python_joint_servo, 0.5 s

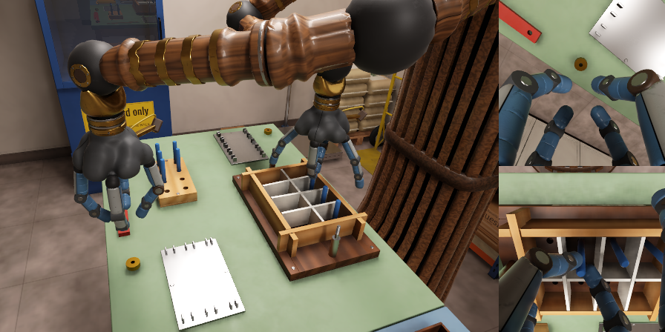R joints 27 56 -112 123 50 -93 57, 367 42 963, 0 0 -100, 71 71 0, 6, tips 0 -12 178, 115 0 178, 0 13 178, -115 0 177. L joints 19 73 -92 56 77 -79 31, 842 126 1007, -1 0 -100, -99 13 1, 41, tips 0 30 179, 31 0 179, 0 -30 179, -31 0 179. Torso joints 544. Base. Camera 829 722 1475, -32 -78 -53, -94 35 5
right.servo_j([0.466, 0.971, -1.961, 2.147, 0.866, -1.615, 1.000])
right.gripper.move(0.006)
right.move_thumb(0.000, -0.012, 0.178)
right.move_index(0.115, 0.000, 0.178)
right.move_middle(0.000, 0.013, 0.178)
right.move_ring(-0.115, 0.000, 0.177)
left.servo_j([0.334, 1.269, -1.614, 0.970, 1.343, -1.371, 0.539])
left.gripper.move(0.041)
left.move_thumb(0.000, 0.030, 0.179)
left.move_index(0.031, 0.000, 0.179)
left.move_middle(0.000, -0.030, 0.179)
left.move_ring(-0.031, 0.000, 0.179)
torso.move(0.544)
base.move(0.000, 0.000, 0.000)

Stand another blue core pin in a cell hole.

right.servo_j([0.472, 0.964, -1.976, 2.134, 0.852, -1.599, 0.992])
right.gripper.move(0.000)
right.move_thumb(0.000, 0.001, 0.170)
right.move_index(0.114, 0.000, 0.178)
right.move_middle(0.000, -0.008, 0.166)
left.move_middle(0.000, -0.031, 0.179)
left.move_ring(-0.030, 0.000, 0.179)
